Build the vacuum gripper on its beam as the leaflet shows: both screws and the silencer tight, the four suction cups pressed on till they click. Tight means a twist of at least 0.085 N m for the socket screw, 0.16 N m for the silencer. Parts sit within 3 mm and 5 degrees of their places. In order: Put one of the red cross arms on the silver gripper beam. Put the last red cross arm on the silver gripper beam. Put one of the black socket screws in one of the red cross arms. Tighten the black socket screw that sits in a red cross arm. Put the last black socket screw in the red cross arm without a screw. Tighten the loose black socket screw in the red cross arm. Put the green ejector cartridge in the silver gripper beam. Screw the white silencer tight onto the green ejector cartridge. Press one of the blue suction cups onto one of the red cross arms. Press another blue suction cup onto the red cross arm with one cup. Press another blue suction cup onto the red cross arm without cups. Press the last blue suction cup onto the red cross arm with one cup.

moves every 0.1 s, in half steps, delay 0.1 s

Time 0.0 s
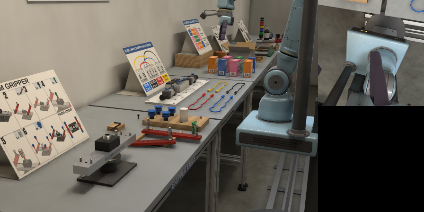C515 R564545713485598486502514599072e647487691

hold
B500500503
B500502509
B500503519
B500505529
B500506538
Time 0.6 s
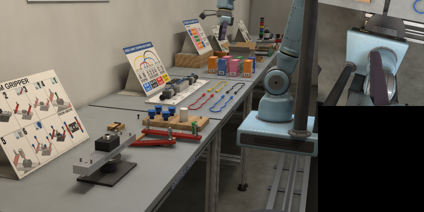C515 R563545707486598486496514599072e647487691

B500508546
B500510553
B500511560
B501512567
B502512573
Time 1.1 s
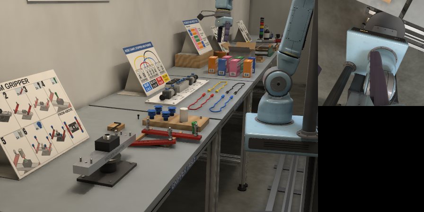C515 R560545685490598483475514596072e645487687

B503513575
B504514578
B505514580
B506514579
B506513580
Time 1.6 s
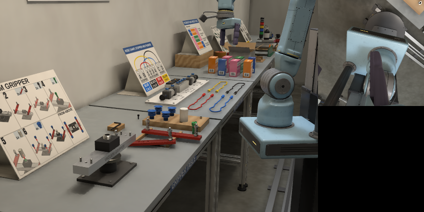C515 R561545655495598481448514584072e642487682

B506512577
B507511575
B508510571
B508509565
B507508558
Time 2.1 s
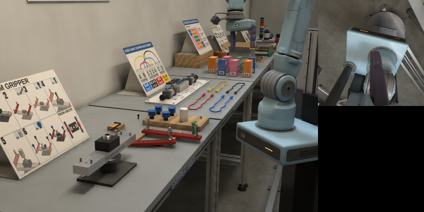C515 R568546629500598480427514567072e639487677

B506507553
B505504545
B502501536
B500501526
B500500517
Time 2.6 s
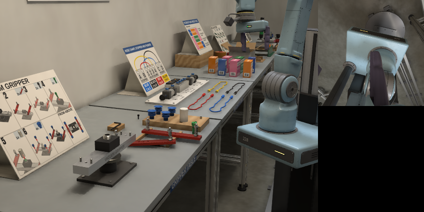C515 R576545617504598480417514555072e638487675

B500500508
hold
hold
hold
hold
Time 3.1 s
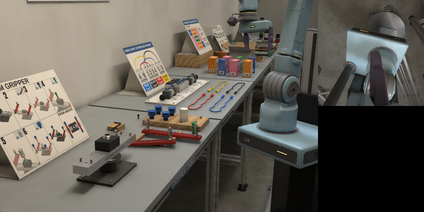C515 R576546616504598480417514553072e638487676

hold
hold
R484512502498480504462
R465526504496458511500
R448538507494438515500
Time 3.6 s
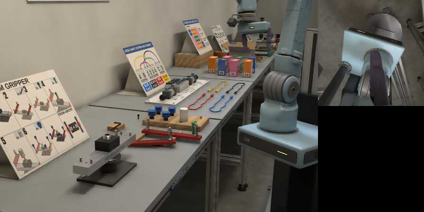C515 R572548616503598479409512540060e635487675

R440544510493426518500
R438548511493422520500
R443548510493424520500
R447546512494428519500
R448546514494430519500
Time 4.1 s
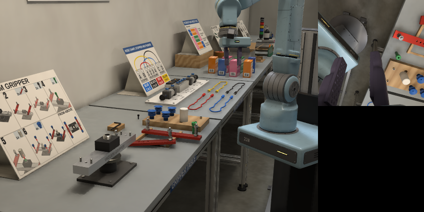C515 R556561619502597475405494471034e623485669

R454546515493432520500
R456546515494436522500
R455546516496436521500
R455544516496436521500
R456544515496438521500
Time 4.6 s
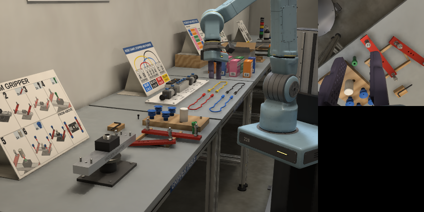C515 R544573623501595470442476422034e611485660

R459544516497438522500
R458544517497438522500
R456546518495436524500
R456546515495436524500
R458546517496436525500
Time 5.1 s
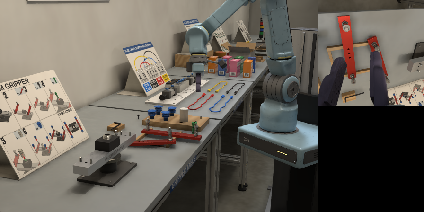C515 R532586627500594466502466406034e596488652

R458546517498438527500
R459548518498436527500
R460550520498434527500
R461552522496434528500
R460552523496432531500
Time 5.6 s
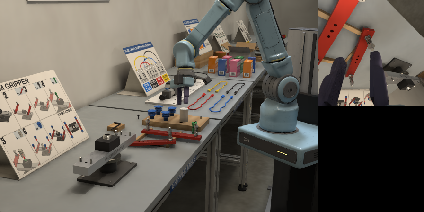C515 R521598632498593463558471424034e582493651

R458554521496430531500
R458558524497428532500
R464552522497438530500
R472538516498454524500
R484522509499472516500
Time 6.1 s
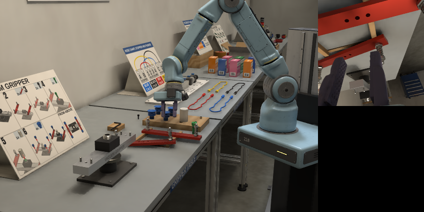C515 R510614639496591458597493477034e562503660

R492508503
hold
R502498499500500500500
hold
R500500497501510494500
R499500496500528487500
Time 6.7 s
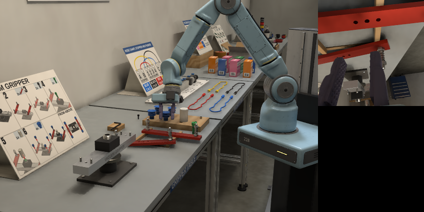C515 R509615639496590458598496482034e561504661

R501498494501546482500
R502496493504562475500
R501496492504570472500
R500496490501574472500
R501498492501574472500
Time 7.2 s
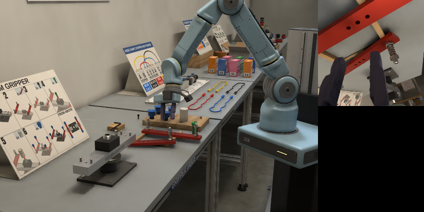C515 R509614637495592461577479440034e562503654

R502500489502574473500
R502500489502576473500
R502500489501576474500
R502500489502578476500
R503502490502576476500
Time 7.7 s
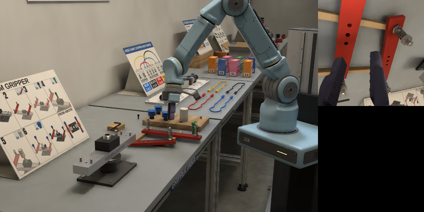C515 R510614634493594467504467406034e565503641

R503502490500576477500
R501502492499576478500
R500500490500576480500
R500502490500578480500
R503502490500576483500e513514450
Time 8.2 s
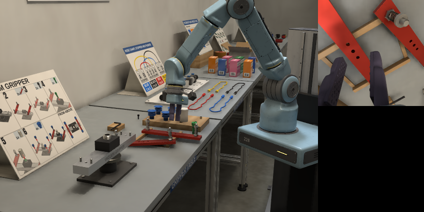C515 R510614632492596472439473425034e567505632

R503502490500578483500
R503504490498578484500
R501504492498578484500
R501504492496576485500
R500504490498574487500
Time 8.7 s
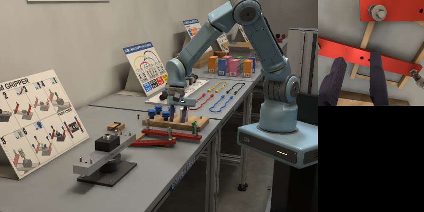C515 R511615630490597478402487487034e571509619

R502504493499564488500
R501504494498548494500
R500502497498528497500
R500502500499510498500
R500500500
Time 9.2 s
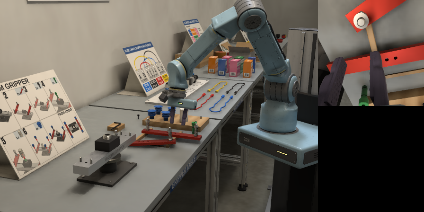C515 R511616628489598482408496538034e573513610

hold
hold
R500494500e501498494
R500480500e500484493
R500466500e499466498
R500458500e498458501
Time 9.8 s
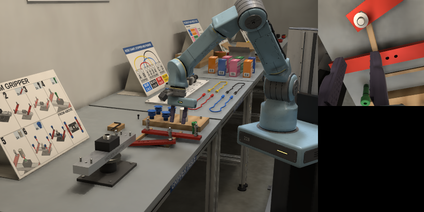C515 R511614628489598482408497539034e573512609

R500458500e500458500
R500468500e499468498
R500486500e497484500
hold
hold
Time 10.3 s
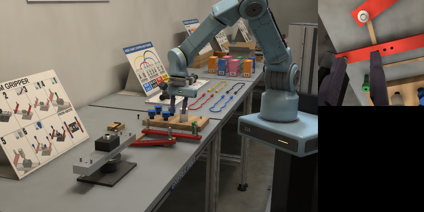C515 R511605628489598482408497539034e573503609

R500498500
hold
R500500500500498500500
R498500501501482502500
R498500504502464506500
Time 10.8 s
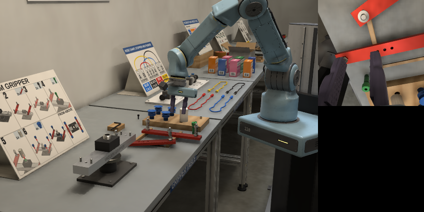C515 R511605628489598482408496538034e573503609

R495500506502446509500
R495500506501430512500
R493502508501422514500
R496502508499422516500
R496502505500422517500
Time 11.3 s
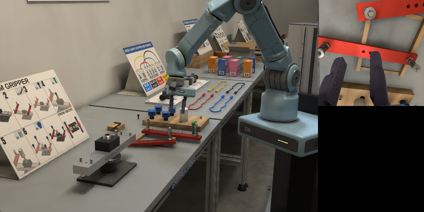C515 R510605629490597477402486485034e569499619

R496502505502422519500
R495504506502424519500e485494536
R495504506500422520500e483496538
R495504506498422521500e484496542
R496504508500424523500
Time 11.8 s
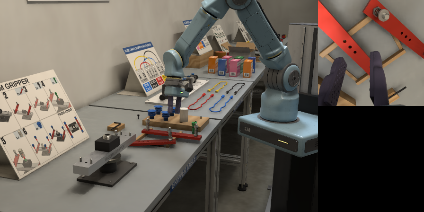C515 R509606631492595470448470420034e563496634

R496506505500424523500
R496504505498424524500
R496504508499424526500
R498504507498424527500
R496506505499424528500
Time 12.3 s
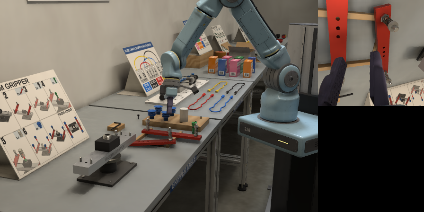C515 R508607633494593464522466409034e559495646

R495506506497426530500
R496506505497428530500e485504536
R496506505497426530500
R498506504497428530500
R496506505496434531500
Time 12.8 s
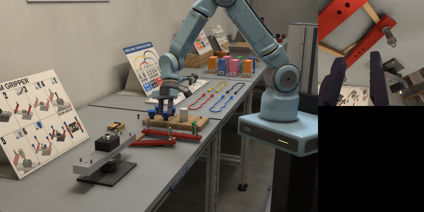C515 R507609634495591458579478443034e556496655

R498504504496446525500
R498504504497462520500
R500502500498480511500
R500500500500494503500
R500500500
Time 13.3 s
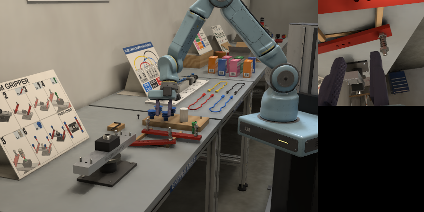C515 R506610635496589454599496483034e554498663

hold
hold
hold
R513522480490500500500
R526546461480500500500
R527554452477502500500e459542536
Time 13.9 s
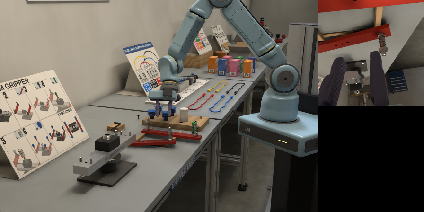C515 R507612633496587451599496483034e553499665

R523548448480502500500e458544531
R514540449486500501500e463540520
R502532453e470534503
R495524456
R492520459
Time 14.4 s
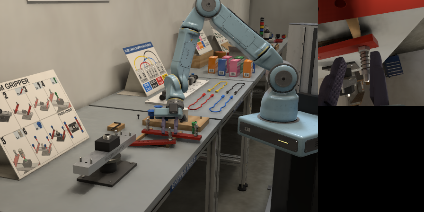C515 R512624620495579439598493484034e542510671

R494512475
hold
hold
hold
R498498501498502501466
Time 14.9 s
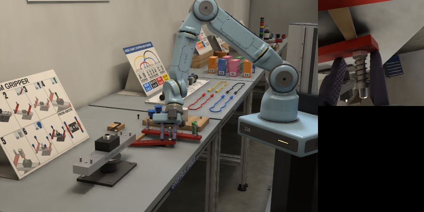C515 R511627614495579439598493484034e540513668

R498498504
R498500504497502500500
hold
hold
hold
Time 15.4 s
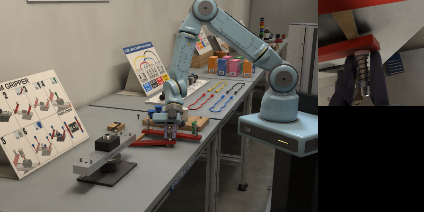C515 R510626615494578438598493482018e540513670

hold
R502478499
R500456497
R498446494501500502500
R490446487
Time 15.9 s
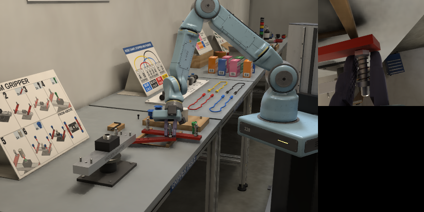C515 R510622614495578438598492482018e543509668

R476442465500504503500
R464436442501508504500
R456434418501510504500
R452436406502510506500
R449442396502512506500
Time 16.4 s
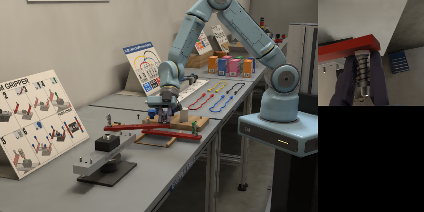C515 R504606602491579439597493477018e551501656

R449452388502512506500
R451464382502512506500
R452472379501512504500
R452474379501512504500
R453476378502512506500
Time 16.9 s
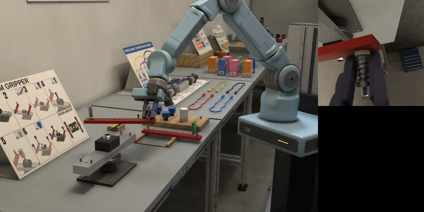C515 R489593568482579442594495465018e555505628

R459486378502512506500e512554399
R462498379502512506500e509568398
R465514379502512506500e503582403
R471522387500510507500e499590411
R477524405502508506500
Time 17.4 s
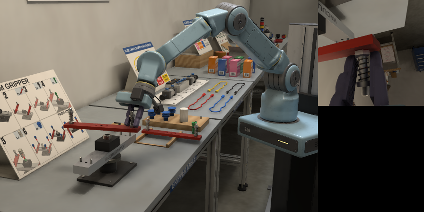C515 R480592538475580446590498456018e556520606

R484520432501508504500
R490510467
hold
hold
hold
